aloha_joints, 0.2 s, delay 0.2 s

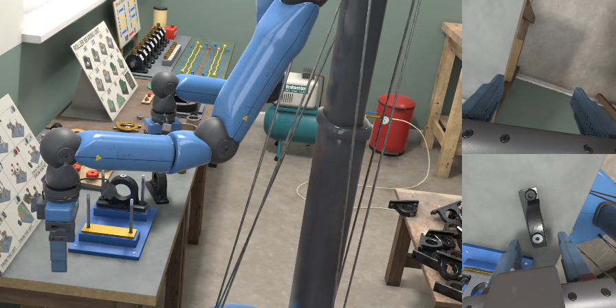R joints -22 -11 112 0 -101 95, 344 -109 96, 0 0 -100, -96 -29 0, 53. L joints 22 22 79 0 -100 -22, 531 398 131, 0 0 -100, 0 100 0, 94. Torso joints 781. Base. Camera 354 1441 832, -12 -90 -41, -99 9 9
[0.384, 0.375, 1.375, 0.000, -1.751, -0.384, 1.00, -0.381, -0.194, 1.959, 0.004, -1.766, 1.662, 0.57, 0.781, 0.000, 0.000, 0.000]

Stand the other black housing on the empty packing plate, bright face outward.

[0.384, 0.375, 1.375, 0.000, -1.751, -0.384, 1.00, -0.381, -0.194, 1.808, 0.004, -1.615, 1.654, 0.57, 0.781, 0.000, 0.000, 0.000]
